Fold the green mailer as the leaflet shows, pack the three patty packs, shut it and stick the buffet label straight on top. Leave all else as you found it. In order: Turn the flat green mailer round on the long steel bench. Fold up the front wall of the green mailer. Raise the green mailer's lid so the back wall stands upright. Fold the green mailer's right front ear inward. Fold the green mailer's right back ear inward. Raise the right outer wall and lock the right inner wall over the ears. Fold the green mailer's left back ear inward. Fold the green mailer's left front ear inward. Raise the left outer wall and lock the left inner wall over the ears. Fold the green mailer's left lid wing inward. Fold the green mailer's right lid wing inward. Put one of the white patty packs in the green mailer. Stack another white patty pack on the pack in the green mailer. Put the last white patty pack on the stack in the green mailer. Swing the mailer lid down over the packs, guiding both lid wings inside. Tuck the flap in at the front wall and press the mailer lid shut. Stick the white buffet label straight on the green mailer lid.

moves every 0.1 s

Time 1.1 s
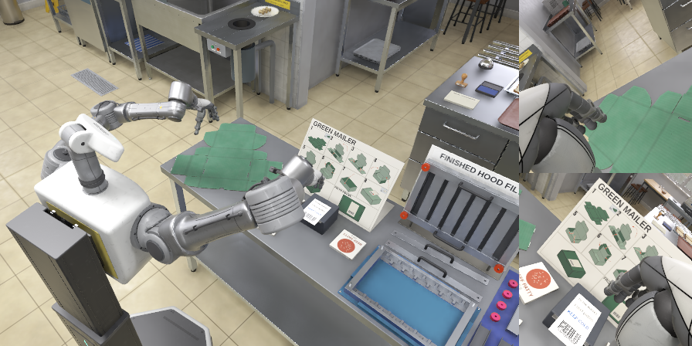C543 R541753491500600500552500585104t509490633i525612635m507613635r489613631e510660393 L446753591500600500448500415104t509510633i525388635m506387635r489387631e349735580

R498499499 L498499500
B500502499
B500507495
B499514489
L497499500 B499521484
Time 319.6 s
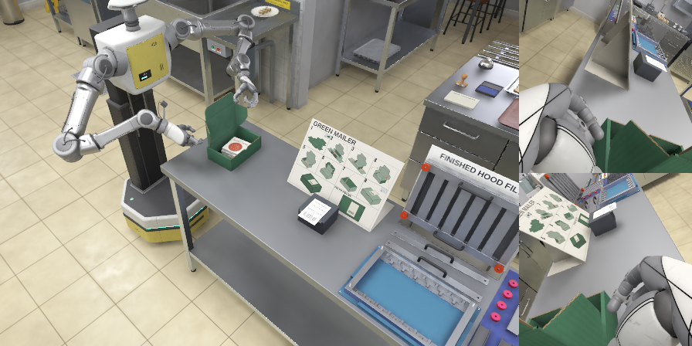C543 R433774601562552559558521421029t515520622i517582624m507547580r489543571e306769571 L479774661458552425409480536029t515481622i517418623m506453581r489457571e478737794

R525500523e537517504 L484500471
R522499517 L489499475
R519499511501500501500 L493499479500501501500
R517499505502500502500 L499499481501501502500
R517499498503500502500 L505500483501500503500
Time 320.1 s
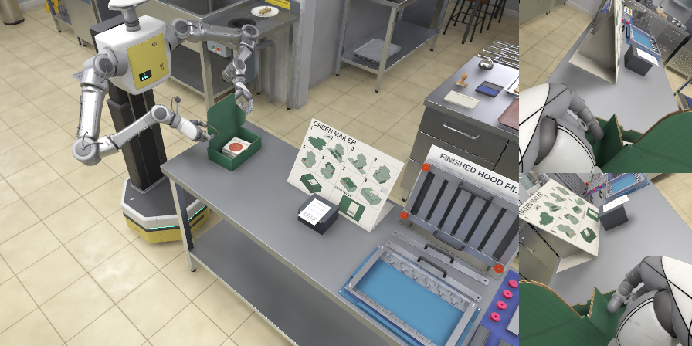C543 R446775610561552560557523421029t515520622i516582624m507547580r489543571e322774573 L474775646456552426410477537029t515481622i516418623m506453581r489457571e483744780

R516501493505500503500 L510501485502500506500
R515503490508500505500 L512503487504500509500
R514505489511500507500 L513505489506500512500
R513507489513500509500i500499499 L513507489507500514500e510477483
R510506491511500508500 L511506492505500512500i500500501e508479484
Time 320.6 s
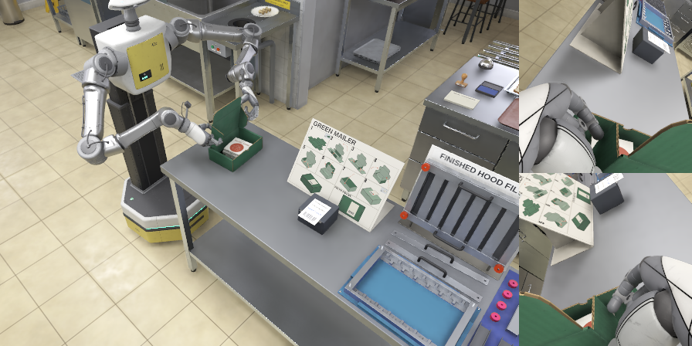C543 R454777606556548568554541427030t514519622i516582623m507547580r489543571e329769570 L480777639447548430416458535030t514481622i516418623m506453581r489457571e487737772

R505503496505500505500 L506502496503499506500
Lt500499500i500500501
hold
R499499501i500500501 L498499501500500500500t500498500
L499500500
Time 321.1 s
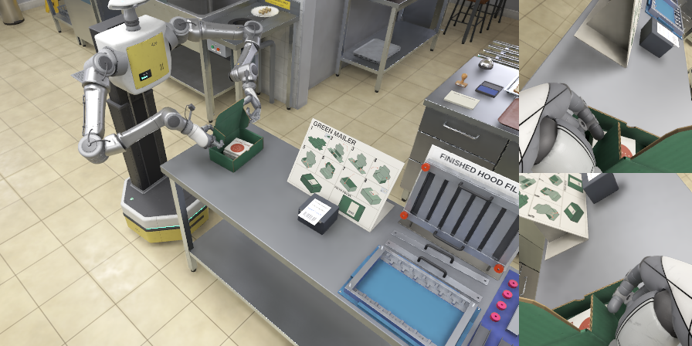C543 R456778605553547570552547429030t514518622i516582623m507547580r489543571e331767569 L481778638445547431418453533030t514482622i516418624m506453581r489457571e488734770

Lt500497500i500502500m500500499
R501500499501500500500 L500500499500500501500t500494500i500505499m500500497r500499498
R506502496504500502500t501502499 L505502496502500504500t501493499i501506498m500500496r501500497
R511504492507500505500 L510504491503501507500t500493499r501500497
R513507490509500507500 L513507489504501510500t500495499m500500497r500500497
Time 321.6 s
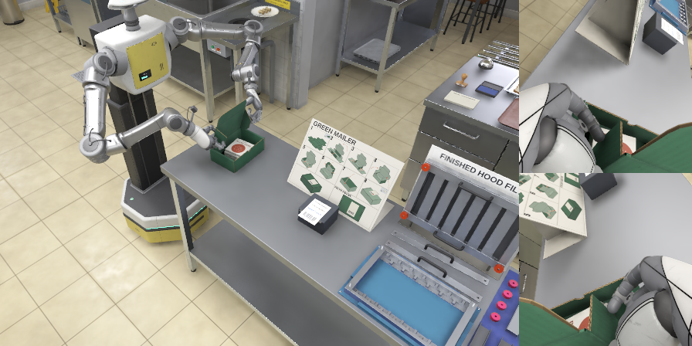C543 R458778603552545572550552431030t515519622i516582624m507547580r489543571e333766569 L484778636442545432421448532025t515478622i517422623m506453577r490457568e489732768

R513509490510501507500t500502500 L512510489505500511500m500500497r500500497
R511511491510501507500 L511512491505500511500t500498500i500501500m500500497r500500497
R510512492508500506500 L510512492505500509500i500499501r500499498
R510512492505500504500 L510512492503500506500t500499500r500499500
R510511492501500501500 L509512491501500501500m500500502r500499502
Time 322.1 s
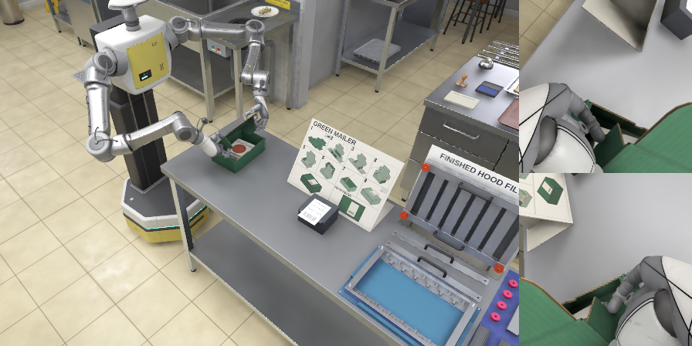C543 R464784598548539579543568440029t515519622i516582624m507547580r489543571e340764569 L490784631434539435432432528025t515478622i517422623m506453573r489456565e492728758

R509510493495500497500 L509511492498500494500t500499500i500499500r500500503
R508508493490500493500 L508508493495500488500m500500503
R507506494486500490500t500501501 L507506495493499484500t500499500r500501502
R506504495484500488500e497512506 L506504495492499482500m500500502
R505505496483500488500e496514507 L505504496492500482500r500500502
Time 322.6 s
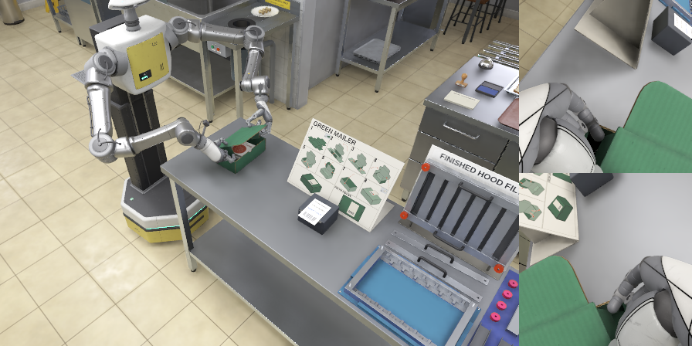C543 R469789594552546572551550430030t514519623i516582624m507547580r489543571e341768571 L495789628443546432420449532027t515480622i517420623m506453577r489456568e490736758

R505505497484501488500 L504505496491500482500
R504505497484501488500 L504505496491500481500m500500501
R503505498485500489500 L503504497492500483500i500501500
R501503499491500493500t500502499 L501502498494499489500
hold
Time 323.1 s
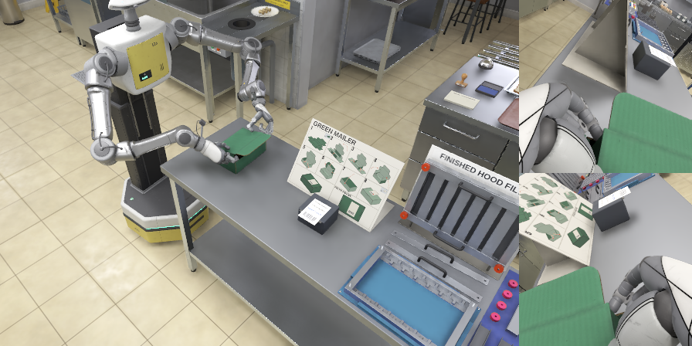C543 R472791592561553559558522421029t515520623i516582624m507547580r489543571e338777576 L498792626457552427410477537026t515479622i517420623m506453578r489456570e486753760

Lt500501500i500499500
R500500500500500499500 Lt500499500i500501500
Rt500500499 Lt500501500i500499500
R499499500t500500499
Rt500500501
Rt500499501 Lm500500502r500501502
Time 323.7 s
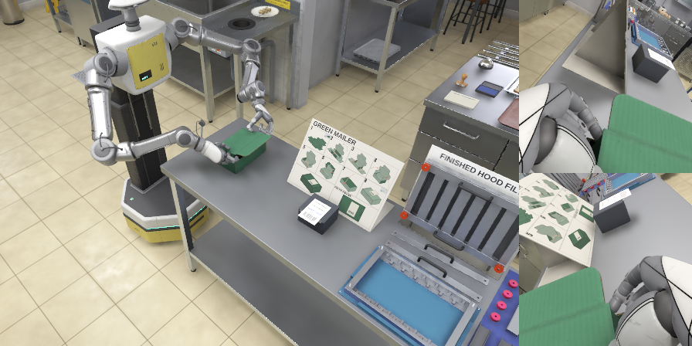C543 R472792592562552559558521421028t515520621i516582624m507547580r489543571e338777576 L498792626457552426410479537027t515479622i517419623m506453578r489456570e485754761

R495497494t499495504i500504503 L505496505t499504502i500496502
R490493483501501501500t498490507i500507506 L514492513501501501500t498508506i500493505e507478506
R486489478t497486510i500510509 L519488517t498511509i500490509e509468510
R484487480498501500500t497488508i500506508 L518485518502501499500t498510509i500491509e508467510
R484486488493501499500t498492503i500508505 L511479516503503495500t498510506i500494506e506470508
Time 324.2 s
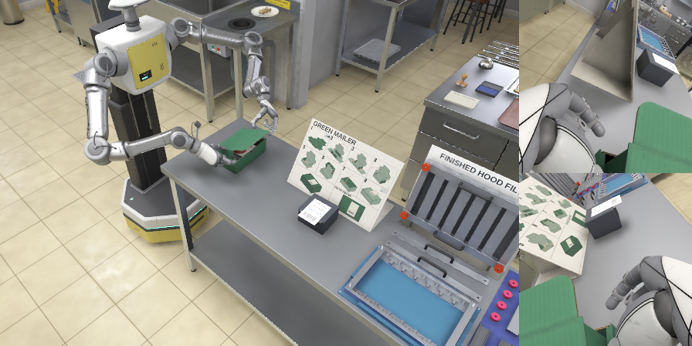C543 R467788584562553558556521420049t511505632i516593633m507547580r489543571e333773572 L504788632456553427410478537044t512491631i516407633m506453580r489457571e488744765

R485486498488501498500t499491500i500511502 L502472513504506490500t498509503i500490503e505470508
R486484506484502496500t499492500i500513501 L496468510504507486500t498509501i500489501e505468506
R486484511482502496500t498492501i500512500 L494467509504507484500t499509500i500488500
R485484512482501496500t499492500i500508499 L493465509505508483500t498509499i500490498
R485484513482501495500 L493465509505508483500t499508499
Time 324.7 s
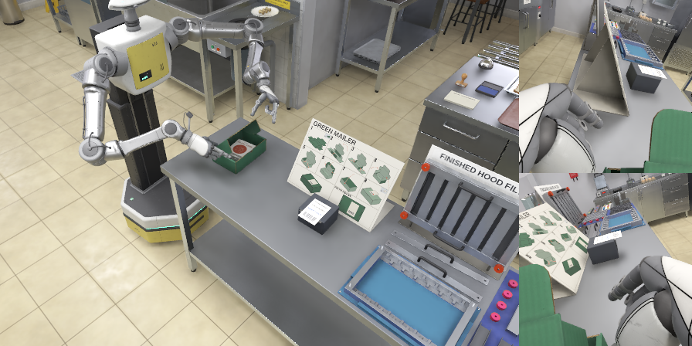C543 R460781586567563540555496416070t509492634i516610635m507547580r489543571e327775573 L504773637463568436412496547067t510505634i516390635m506453580r489457571e489728770

R485486513482501495500 L491469505506507484500
R486486515481502495500e495508506 L488473499506505484500
R486486515481502496500e496507505 L485479492507504484500
R486487515481501496500 L481485485508502483500
R489491518482502497500 L479489481509501483500e507489468
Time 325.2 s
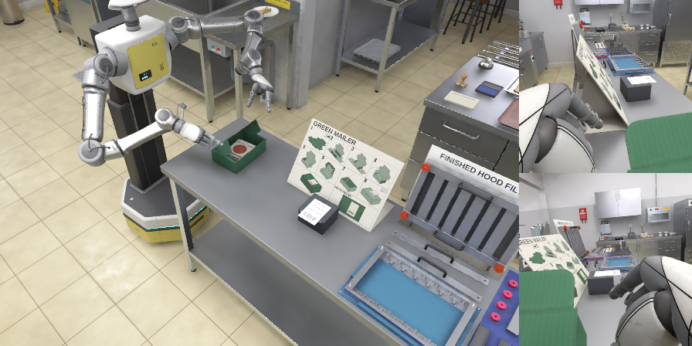C543 R453774592573567516550463422073t509490633i516612634m507547580r489543571e324779577 L499761636481583448418515555071t509510633i516392636m506453580r489457571e491718766

R493496523483504497500 L478489480509501483500
R500501529483506498500 L478489480509501484500
R506508534483507500500e530523523 L478491480508500484500
R510511538483508500500e536523526 L477494476506500485500
R511513539483508500500e536521529 L476498471503500488500
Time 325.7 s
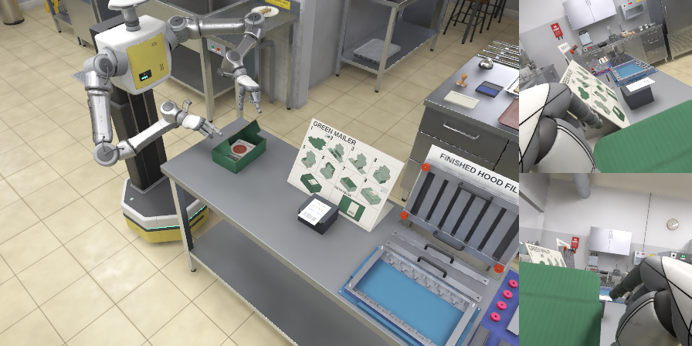C543 R453775603575566490542441431073t509490633i516612634m507547580r489543571e335790587 L490757627504592460424528558071t509510633i516392636m506453580r489457571e493713746

R511513538483509500500e536519531 L475502465499500491500
R511514538483509501500e535516531 L473505461496500492500
R513516532484507500500e529512527 L479505469496500495500
R515520522485505498500e522506519 L489502485
R512516513489503497500
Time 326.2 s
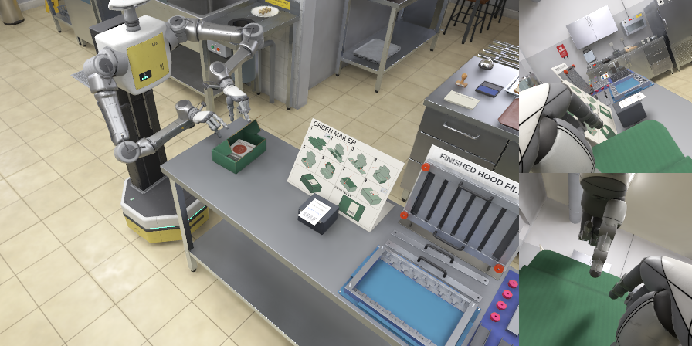C543 R460784621571556458531421448073t509490633i516612634m507547580r489543571e350798602 L479759609516589458429540558071t509510633i516392636m506453580r489457571e491718726

R505508506
R500501501499500500500
hold
hold
Li501495499m500500501
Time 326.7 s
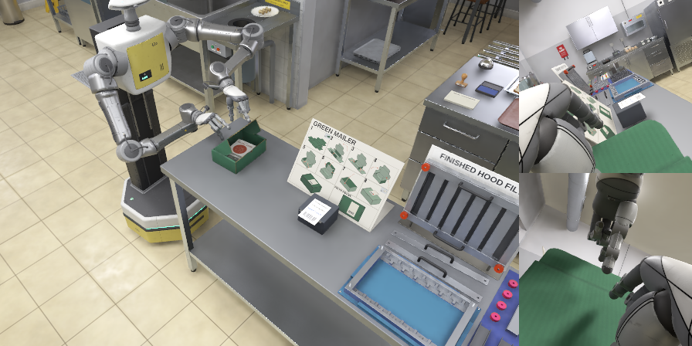C543 R461786622572553454530418452073t509490633i516612634m507547580r489543571e351798603 L479759610516589458429540557071t509510633i516392636m506453580r489457571e491719726

Li503495499m500499512r500501505
R499499501 Li505496499m499485537r499497528
Li507499500m499461549r498476552
Lm500439539r497438552
Lm501457518r499439530
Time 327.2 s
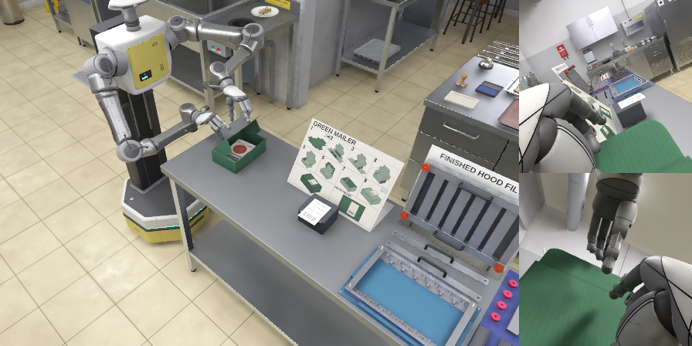C543 R461786622572553454530418451073t509490633i516612634m507547580r489543571e351798603 L479759610516589458428540557085t509510633i523390636m505428627r488446615e491719726

Lm501475502r502460507
Li501497499m501489500r502481498
hold
hold
hold
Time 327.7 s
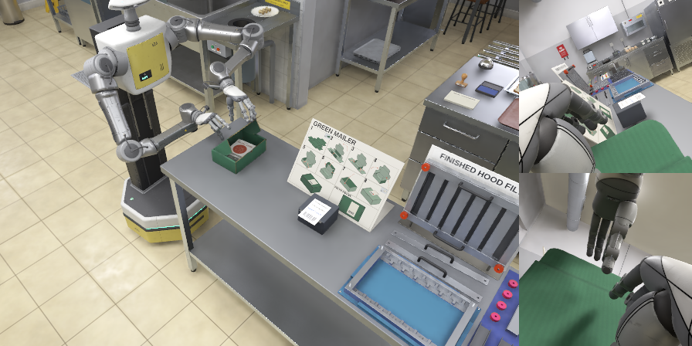C543 R461786622572553454530418451073t509490633i516612634m507547580r489543571e351798603 L479759610516589458428540557104t509510633i525390636m507388636r489387631e491719726

hold
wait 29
R501500499 L498504502496500494500
R503501497 L497508503492500489500
R504501497 L497512503491500489500e499522501
R504501497501501500500 L499514501493500492500e498520499
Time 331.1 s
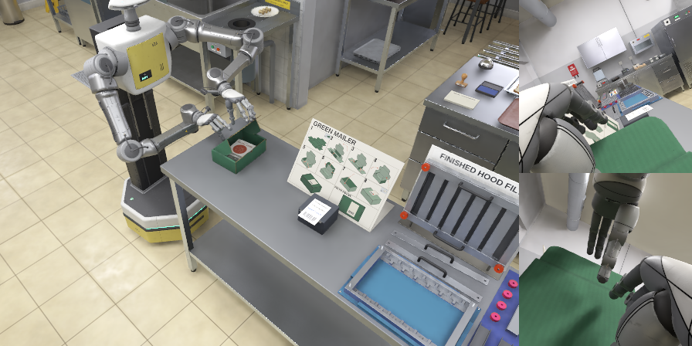C543 R463786621571553454530418451073t509490633i516612634m507547580r489543571e352798603 L479761610526583451433552553104t509510633i525390636m507388636r489387631e491725727

R504501497 L502516498
R504501497 L503516496
L501511499
L497506502
L495503504
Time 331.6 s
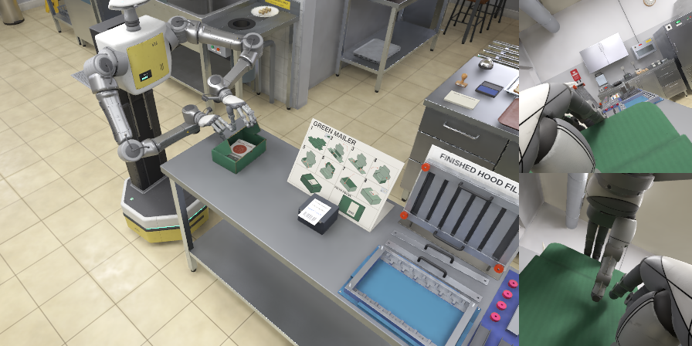C543 R464787620571554454530418450073t509490633i516612634m507547580r489543571e353798603 L480768609529581448435556552104t509510633i525389635m507388636r489387631e490731727

L495503504i500498499
L499504501504500504500
L503507497508500509500e501489497
L506508494509500511500e501486496
Rt500502501 L506508494509500511500e500485493
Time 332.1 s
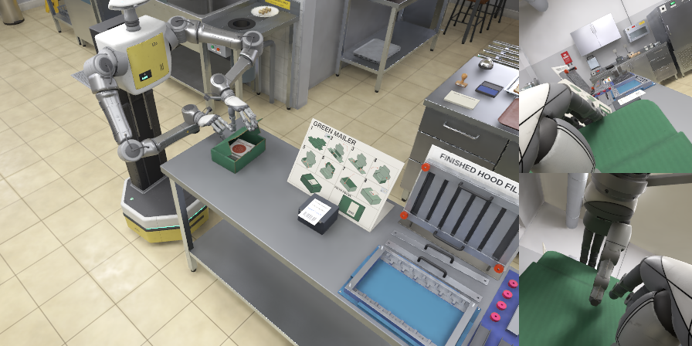C543 R464787620571554454530419450075t509488632i516612634m507547580r489543571e353798603 L481771609519588456430543556104t509510633i525385634m507388636r489387631e490728726

L505507495510500511500i499503501
L504508496510500511500
R500500499500500500500t500503501 L504509496509500511500i500504501
R500500499501500500500 L504510496508500511500i500505502
R501500498502500500500 L504510496508500511500i500506502
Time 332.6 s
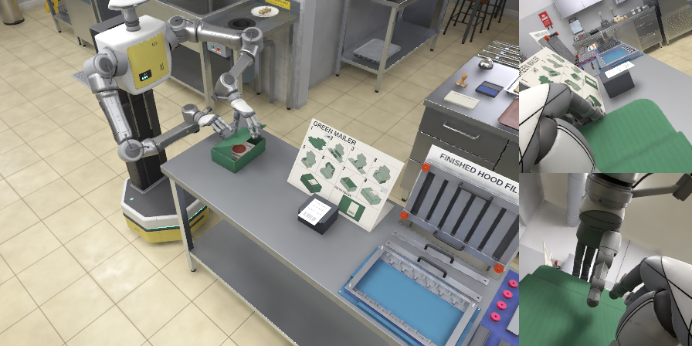C543 R464787620571555455530419449075t509488632i516612634m507547580r489543571e353798603 L484775607503595469424522561104t509510633i525384634m507388636r489386631e490722723

R501500498502500501500t500504501 L503511496509501510500i499507502
L503511497509501510500
R500500498501500501500 L503511497509500510500i499509503
R501500498502500501500t501505502 L503511497509500511500i499510503r500501501e496490486
Rt501506502 L502511497509500511500i499511504r500502501
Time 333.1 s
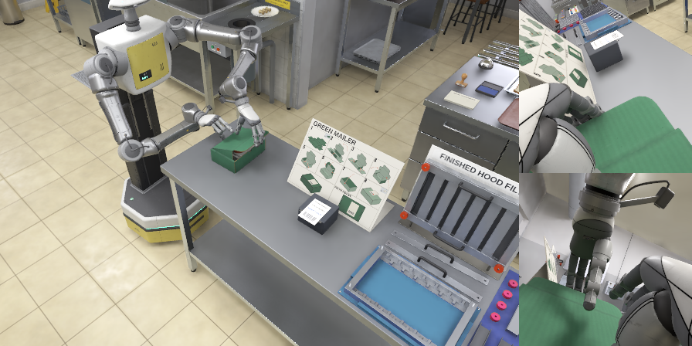C543 R465787619569559458533423446076t508487632i516612634m507547580r489543571e353798604 L486781605483597485422497563104t509510633i525383633m507388636r489385631e489718718

R501500499501500500500t501507502 L501511498509500510500i499513504
R501501498501500500500 L500512500508500510500i499513504
R501500498501501500500t501508503 L497512502507500509500i499515505r500503501
Rt501509503 L493511504507500508500i499516505
Rt501511504 L490510506506500507500
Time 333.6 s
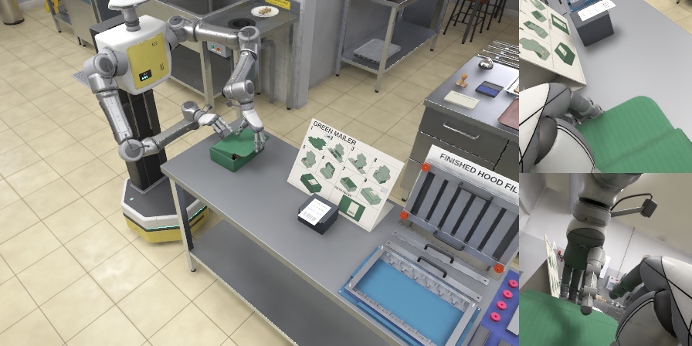C543 R464787620568561459534425444080t508483630i516612634m507547580r489543571e353798604 L486786605469595496424478561104t509510633i526382633m507387636r489385631e487716712

Rt502514505 L488509508505500506500i498519506
Rt502517506 L485510511503500503500i498520506r500504501
Rt503521507 L482509512501500500500i498522506
Rt503524508 L481508514499501498500i498523506r500505501
Rt503521506 L484504513497501496500r500500499e504502510
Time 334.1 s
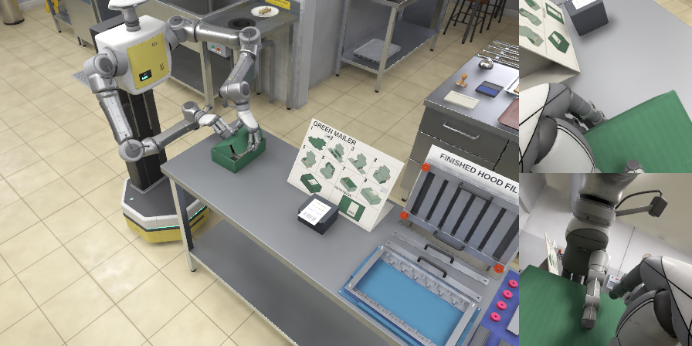C543 R465788619568561459534425444071t509492634i516612634m507547580r489543571e353798604 L480790610469595497424477561101t509510633i524398638m507387636r489389632e488718714

L489502509i499508502r500498499
L493500504499500499500i499503501
Rt501507501 Li499500500
Rt501505501 Li500498500
Rt500503500 L499500501i501496499
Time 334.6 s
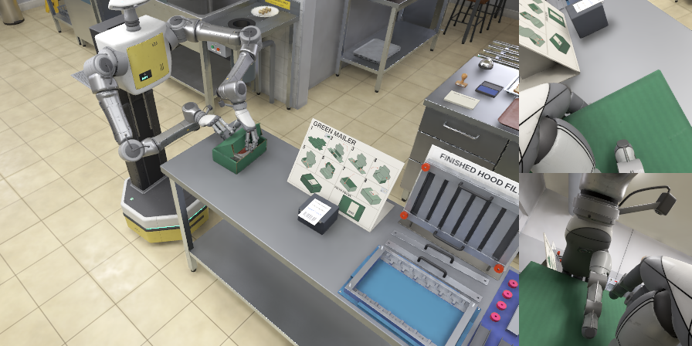C543 R465788619568560458533424444066t510497635i516612634m507547580r489543571e353798604 L478790611471596495424480561102t509510633i523397637m507387636r489387631e489718717

Rt500502500 Li501494499
Rt500501500 Li501495499
Rt500501500 Li500497499
Rt500501500 Li500498499
Rt500501500 Li500499500
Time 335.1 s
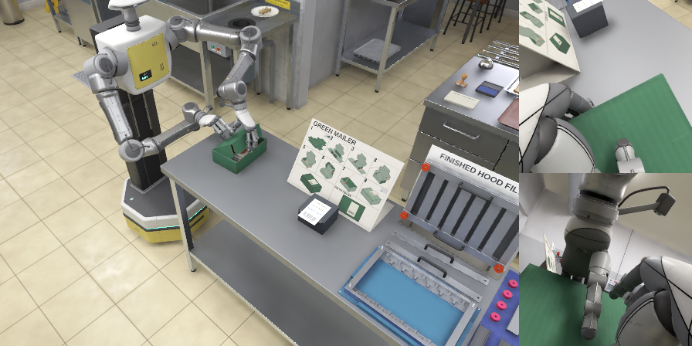C543 R465788619568560458533424445070t509494634i516612634m507547580r489543571e353798604 L478790611471596495424480561104t509510633i524388635m507387636r489387631e489718717

Rt500500501
hold
R501502498504499502500t500499500 L499499501501500501500
R503505494510499506500e502498497 L500498500501499501500
R503505492512499507500 L500498499501499501500i500503501
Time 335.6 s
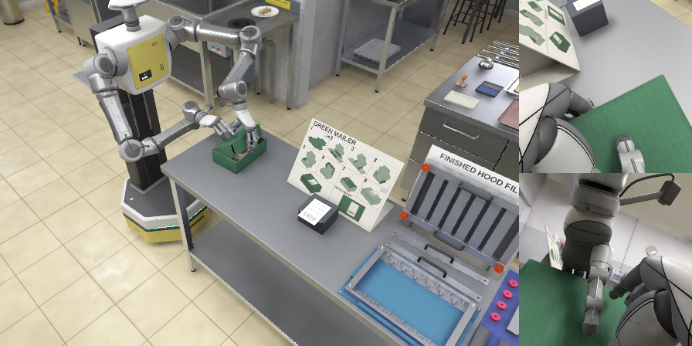C543 R466789618566565463536429440071t509492634i516612634m507547580r489543571e353798604 L478790611470595496424479561104t509510633i525386634m507387636r489387631e489718716

R503505493511499507500t500498499 L501498499501499502500
R503504495510499506500 L501497499502499502500
R502504496509500505500 L500497499502500502500i500503501
R502504496508500505500t500499500 L500496499502500502500
R502505496508500505500 L500495499502500503500i500506502
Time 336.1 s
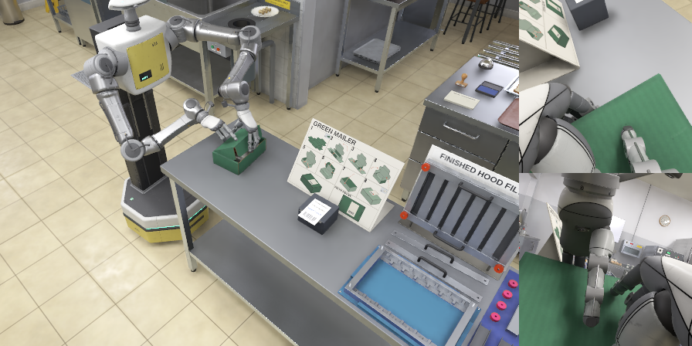C543 R467791615559577477544445429076t509490633i517617633m507547580r489543571e355798604 L479789611466594499424473559104t509510633i525385634m507387636r489387631e488717715

R502505496508500506500i499494502 L500495499502500503500
R501506496509500506500i499492503 L500495498502500503500i500507502
R501508496509500506500i499490504e505497498 L500494498502500502500i500508502
R502509496509500506500i499487505 L500494498501500502500m500501499
R501504497506500504500i499491503 L500496499501500502500
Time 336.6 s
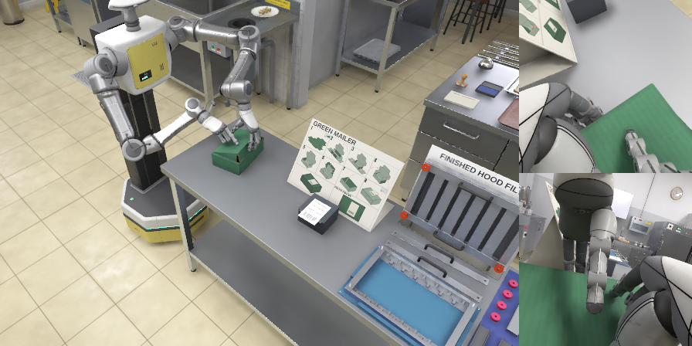C543 R468793614553584487548458423075t509489633i517614634m507547580r489543571e356797604 L480788610461592502425467557104t509510633i525390635m507387635r489387631e487715712

Ri499491502 Li501504501
Ri499492502 Li500505501
R499502501501501501500 Li500506501
Li500507502
Rt500502501 Li500509503
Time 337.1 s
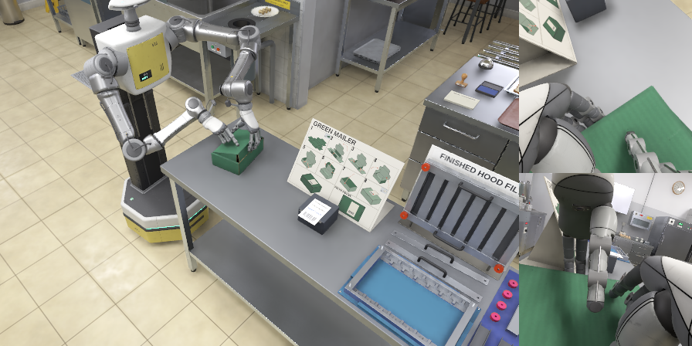C543 R468793614552585489548460422075t509488633i517613634m507547580r489543571e357797604 L480788610460592503426466557104t509510633i525391635m507388635r489387631e487715712

R499502500t500503501i498492502 Li500509503
R498502498501497501500 L502498499497496496500
R497502495501494501500 L505496496495491491500i500507501
R496501493501492501500t500504501 L508492502493490489500i500503500
R496500492502492501500t501504501 L510488510493492489500i500493498
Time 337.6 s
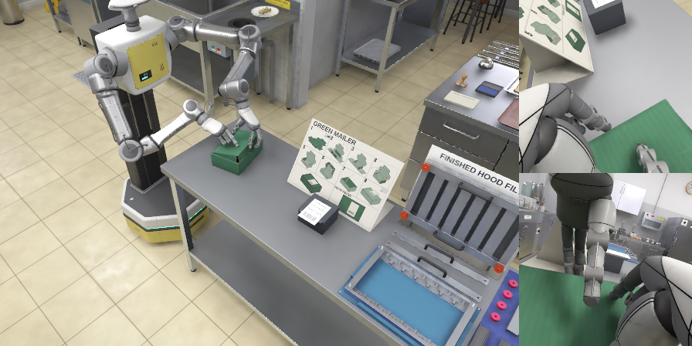C543 R467794612551586494555462426074t509489633i515610635m507547580r489543571e354796601 L483786609471595492416479551099t509510633i524403639m507388635r489387631e488715714

R497499493504493504500i500494501 L513485524493496490500i500486497e509493529
R499498495506494506500 L515482534494498490500i500486497e510491537
R501497495508496509500t500503501i500494501 L517480540494500491500e510492545
R502498495509498511500t500503501i500495501 L516481540495500491500e508494546
R501497497507499509500i500494502 L511486528496500494500e504496531
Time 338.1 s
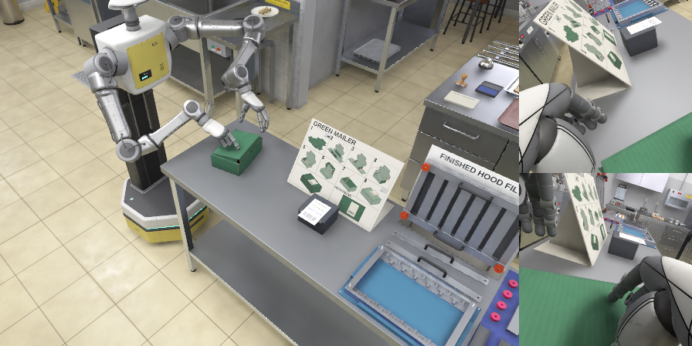C543 R467794610539592509565479427070t509490633i516607635m507547580r489543571e355791595 L492777626489597481413500549104t509510633i525388635m507387635r489387631e492711734

R500498499i501494502 L504494512i500499500
Ri501493502
hold
Ri500495501
hold
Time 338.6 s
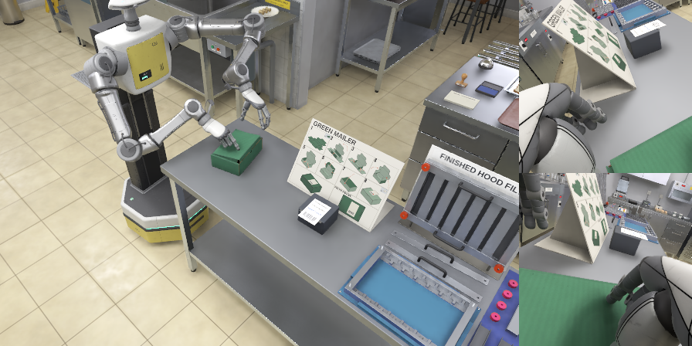C543 R467793610538592510565481426069t509491633i517604636m507547580r489543571e356790594 L492776627489597480413500549104t509510633i525388635m507387635r489387631e492710737

Rt500502500i500497500
R499500500
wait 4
Ri500496501
Rt501503500i500495501
hold
R498502499501498501500t501504501 L500500512501505499500
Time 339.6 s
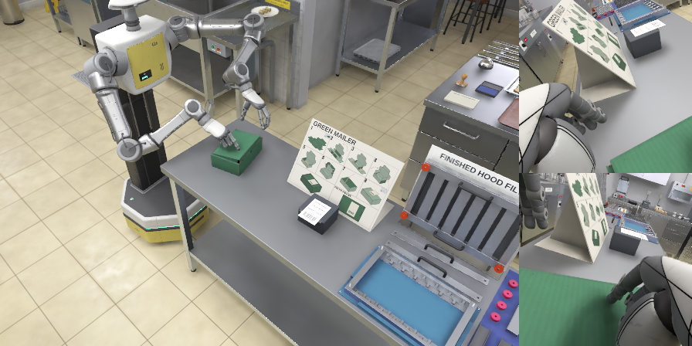C543 R467793610538592510565481427068t509491632i517604636m507547580r489543571e356790594 L493776627489597480413500549104t509510633i525388635m507387635r489387631e492710737

R497506496502497502500i500495501 L500500527503513497500
R496507496502497502500 L501500539504517496500
R497507497i499495501 L501500541504519497500
R498507498501499501500t500502500 L502500541504519497500e496488541
R499507498 L501500540504519497500e494486539
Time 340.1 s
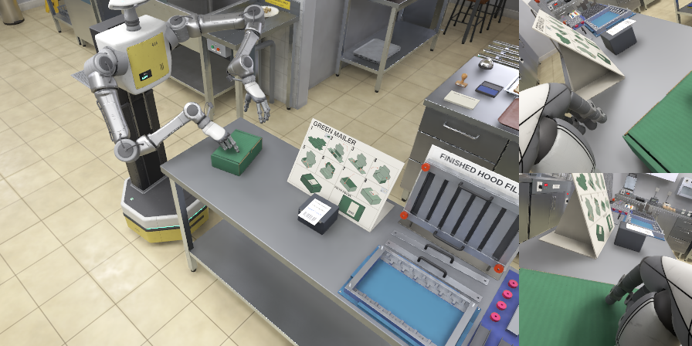C543 R466796609535593513568484429066t509493633i518602637m507547580r489543571e354790593 L493777643490599488428501570104t509510633i525388635m507388635r489387631e492706756

R499498499i498497500 L500500537504518497500e493486535
R498485499500500500500 L499501535505518497500e492484528
R498476499499500499500 L498502531506518498500
R498473499498500498500i500510498 L496501528506518499500
R493477497498497500500t500498501i501512498e503487488 L495501525507517499500
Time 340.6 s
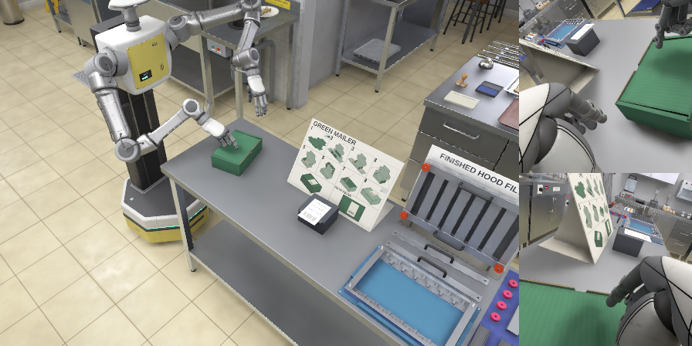C543 R466789608536592512569483429064t509494633i516601636m507547580r489543571e356788591 L493778663493600500458497591104t509510633i525388635m507388635r489387631e487698771

R487481494497493502500t500496500i501511498 L495502525507517498500
R480487488497489505500 L495503524507518498500
R474492485496486506500 L494503523507518499500
R470494483496484507500 L495501517506513499500
R469495482496484508500
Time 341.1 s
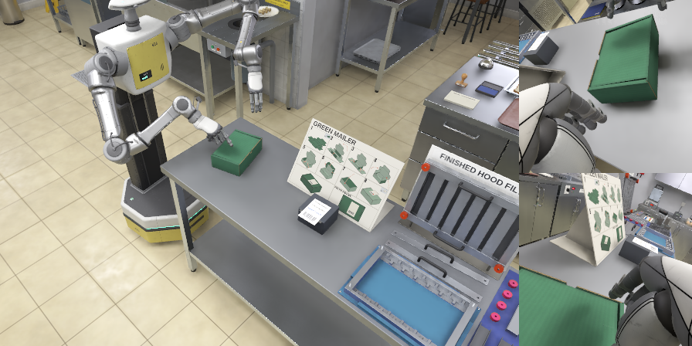C543 R456784602526596512582484446073t509490633i517612634m507547580r489543571e347779580 L491779676498599513486487598104t509510633i525388635m507388635r489387631e484692776

R470496482496483509500
R471496483496483509500
R470495483497483508500
R470495483497484508500
R469496483496484508500
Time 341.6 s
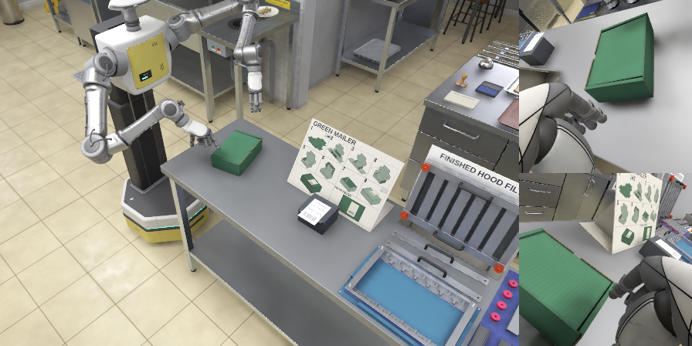C543 R441782594510599511595494471073t509490633i517612634m507547580r489543571e332766568 L491779676498599514487486598104t509510633i525388635m507388635r489387631e484692776

R470496484496483508500
R470496484496483508500
R471495483496484509500
R470496483496484509500
R471496484496484508500
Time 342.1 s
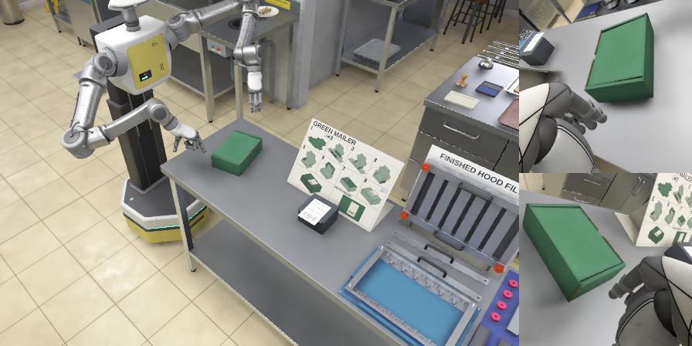C543 R424780584492600502600508503073t509490633i517612634m507547580r489543571e320752562 L491779676498599514487486598104t509510633i525388635m507388635r489387631e484692776

R478497489498488506500
hold
R498499500500499501500
hold
hold
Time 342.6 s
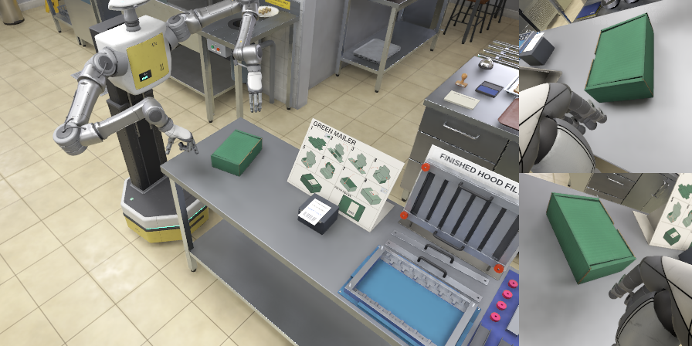C543 R419780581487599499598514513073t509490633i517612634m507547580r489543571e317747560 L491779676498599514487486598104t509510633i525388635m507387635r489387631e484692776

L499499501
B500499501
B499495504
B497487510
B494478518
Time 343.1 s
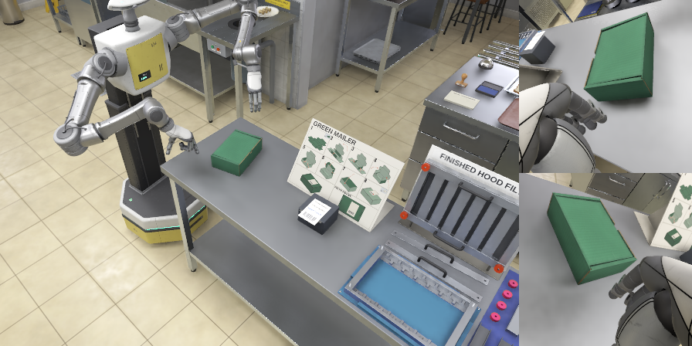C543 R419780581486599498598514515073t509490633i517612634m507547580r489543571e317747559 L490780677498599514485486598104t509510633i525388635m507387635r489387631e482692776

B492469525
B491461531
B490454537
B488447542
B487442547
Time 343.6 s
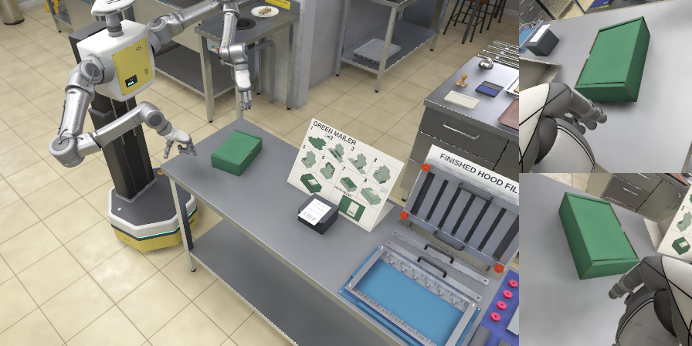C543 R417780575487599497595514527073t509490633i517612634m507547580r489543571e319747542 L475780680496599513472486595104t509510633i525388635m507387635r489387631e457692778

B487437551
B486433554
B485430556
B485428557
B486428557
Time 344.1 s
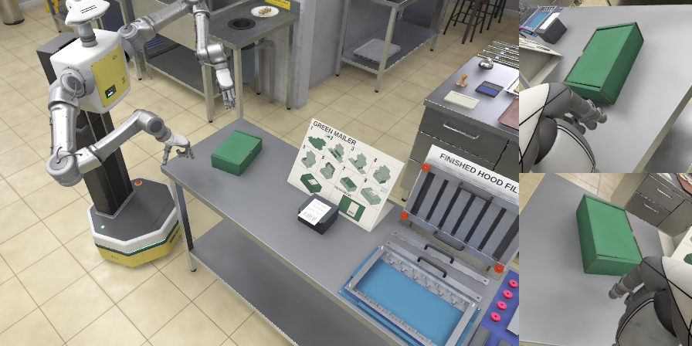C543 R417780568488599494589514544073t509490633i517612634m507547580r489543571e327747516 L455779682494599513456486589104t509510633i525388635m507388635r489387631e417692774

B485428558
B485430557
B486432555
B487436551
B487440548
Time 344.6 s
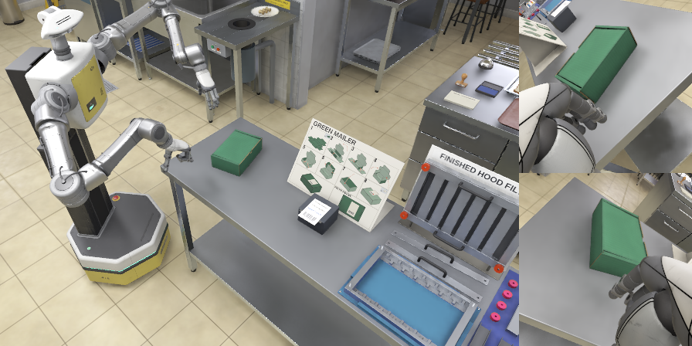C543 R418780559489599492577514562073t509490633i517612634m507547580r489543571e340747492 L431779678491599511438486577104t509510633i525388635m507388635r489387631e377692762

B488446543
B490453538
B491460532
B492467526
B494476520
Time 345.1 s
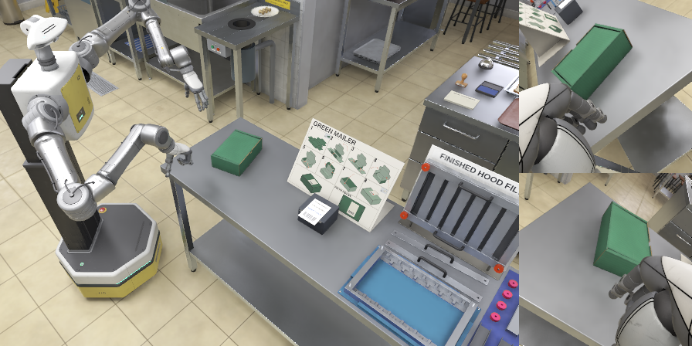C543 R419780555490599491570514570073t509490633i517612634m507547580r489543571e351747477 L418779674490599510429486569104t509510633i525388635m507388635r489387631e352692750

B496485513
B498493506
B500494504
B502489509
B504480517
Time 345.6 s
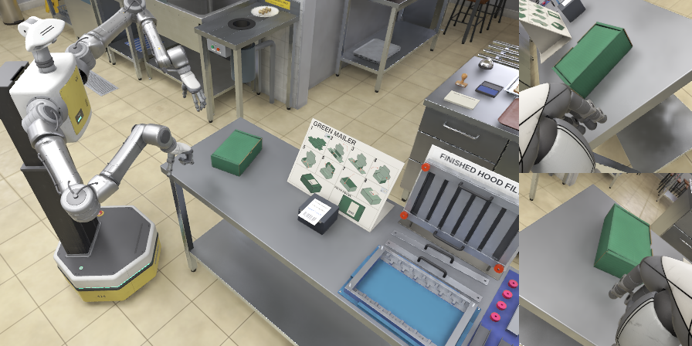C543 R421780555491599490567514573073t509490633i517612634m507547580r489543571e355747473 L415780674490599509427486566104t509510633i525388635m507388635r489387631e347692746

B505471524
B506463530
B508455537
B510449543
B511442549
